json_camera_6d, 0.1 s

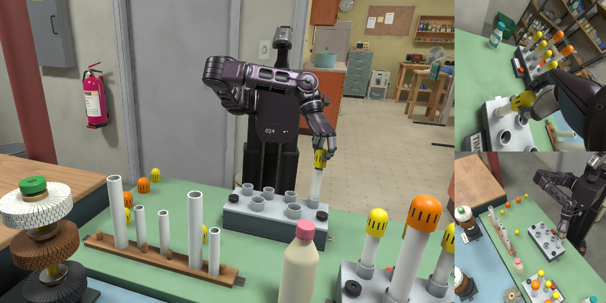R 269 7 859, -4 93 36, 39 35 -85, 29, tips 13 18 104, 20 59 105, 5 59 105, -8 35 48, -18 35 43. Base. Camera 1451, 3 -93 -37
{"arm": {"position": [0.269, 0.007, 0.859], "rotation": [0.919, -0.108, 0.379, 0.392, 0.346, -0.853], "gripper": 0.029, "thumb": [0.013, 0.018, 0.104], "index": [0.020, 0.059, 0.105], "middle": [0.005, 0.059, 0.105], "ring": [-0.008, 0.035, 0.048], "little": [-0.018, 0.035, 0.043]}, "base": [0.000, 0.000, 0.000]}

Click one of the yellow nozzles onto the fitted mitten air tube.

{"arm": {"position": [0.269, 0.009, 0.860], "rotation": [0.919, -0.110, 0.379, 0.393, 0.349, -0.851], "gripper": 0.014, "thumb": [0.014, 0.034, 0.101], "index": [0.019, 0.051, 0.103], "middle": [0.005, 0.050, 0.102], "ring": [-0.008, 0.034, 0.048], "little": [-0.018, 0.035, 0.043]}, "base": [0.000, 0.000, 0.000]}
